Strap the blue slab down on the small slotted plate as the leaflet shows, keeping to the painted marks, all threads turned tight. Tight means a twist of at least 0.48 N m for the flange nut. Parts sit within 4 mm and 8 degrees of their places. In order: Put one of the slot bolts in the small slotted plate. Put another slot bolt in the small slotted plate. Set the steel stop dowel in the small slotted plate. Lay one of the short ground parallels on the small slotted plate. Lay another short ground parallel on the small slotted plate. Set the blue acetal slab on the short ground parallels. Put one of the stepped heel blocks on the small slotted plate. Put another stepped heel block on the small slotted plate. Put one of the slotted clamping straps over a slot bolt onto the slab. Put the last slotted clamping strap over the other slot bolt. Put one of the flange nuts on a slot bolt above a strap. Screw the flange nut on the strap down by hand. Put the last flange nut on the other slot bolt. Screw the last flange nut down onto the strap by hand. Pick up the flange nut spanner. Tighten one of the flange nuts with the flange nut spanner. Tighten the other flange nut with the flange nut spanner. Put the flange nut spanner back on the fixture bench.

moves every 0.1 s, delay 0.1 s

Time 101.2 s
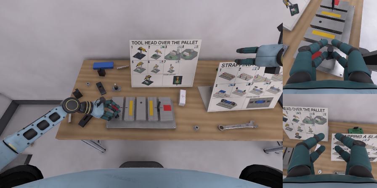C557 R594579345494564576600500507024t519480631i519520631m481520631r481480631e620567234 L463651324574565519525500403004t518509631i519489631m481488632r481513632e385594251 E500557

Lt500495500i500505500r500500499
Li500505500
Lt500496497i500508496m500511496r500489496
Lt500494496i500512493m500514494r500485494
Lt500499499i500503498m500506498r500493498
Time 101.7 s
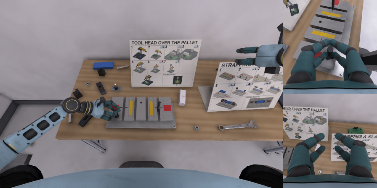C557 R594579345494564576600500507024t519480631i519520631m481520631r481480631e620567234 L463651324574565519525500403000t518506630i519493631m481489631r481512631e385594251 E500557

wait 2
L499492499r500494498
L500483498500502500500
L503471494500506500500
L508466488500512500500
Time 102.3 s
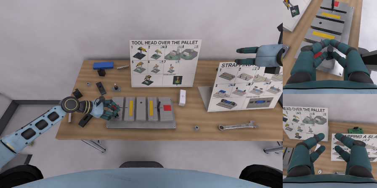C557 R594579345494564576600500507024t519480631i519520631m481520631r481480631e620567234 L463647324574565517523500403000t518506631i519493631m481489631r481512631e384592251 E500557

L514472480500521500500
L519484474500529500500
L521497471500534500500
L521507471500533500500
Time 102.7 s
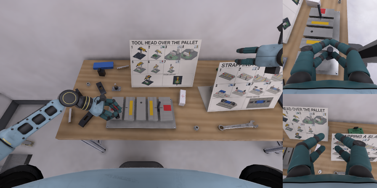C557 R594579345494564576600500507024t519480631i519520631m481520631r481480631e620567234 L468641316576565497496500400000t518506631i519493631m481489631r481512631e384592255 E500557

L515521478500525500500
L510533485500516500500
L504536492500508500500
L501531496
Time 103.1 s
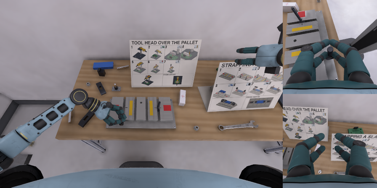C557 R594579345494564576600500507024t519480631i519520631m481520631r481480631e620567234 L472649310573565480474500404000t518506631i519493631m481489631r481512631e390597259 E500557

L500520498
hold
hold
L499500499
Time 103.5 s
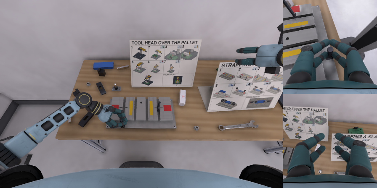C557 R594579345494564576600500507024t519480631i519520631m481520631r481480631e620567234 L472655310573565479473500404000t518506631i519493631m481489631r481512631e392599259 E500557

hold
hold
hold
L499503502500501500500
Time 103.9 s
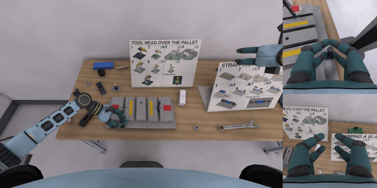C557 R594579345494564576600500507024t519480631i519520631m481520631r481480631e620567234 L472655310573565479473500404000t518506631i519493631m481489631r481512631e392599259 E500557

L498506505
L498508506
L499507506
L499505506500500500500
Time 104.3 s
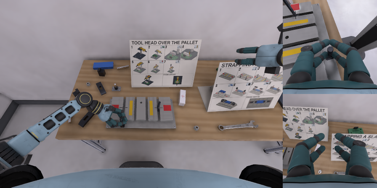C557 R594579345494564576600500507024t519480631i519520631m481520631r481480631e620567234 L472657312573565478472500404000t518506631i519493631m481489631r481512631e394600260 E500557

L499502506
L500500507
L500500507500500500500
L500500508
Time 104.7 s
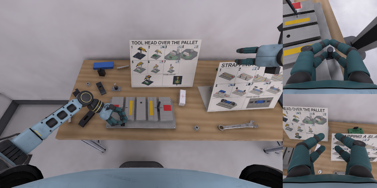C557 R594579345494564576600500507024t519480631i519520631m481520631r481480631e620567234 L472657314573565478472500404000t518506631i519493631m481489631r481512631e395600262 E500557

L499500507
L499500505
hold
hold
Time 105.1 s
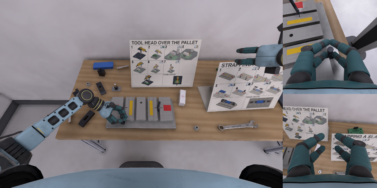C557 R594579345494564576600500507024t519480631i519520631m481520631r481480631e620567234 L472657316573565478472499404000t518506631i519493631m481489631r481512631e396600264 E500557

hold
L500500506
L500500513
L500500520
L500500523
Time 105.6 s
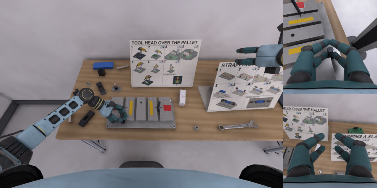C557 R594579345494564576600500507024t519480631i519520631m481520631r481480631e620567234 L472657319573565478472499404000t518506631i519493631m481489631r481512631e398601266 E500557

L500500525
L500500526
L499500525
L500499525
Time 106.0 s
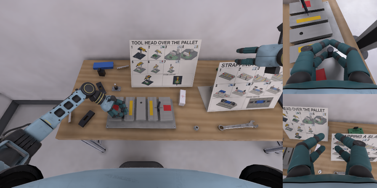C557 R594579345494564576600500507024t519480631i519520631m481520631r481480631e620567234 L472657327573565478471499404000t518506631i519493631m481489631r481512631e403601272 E500557

L500499524
L500500522
L500500514
L499500507
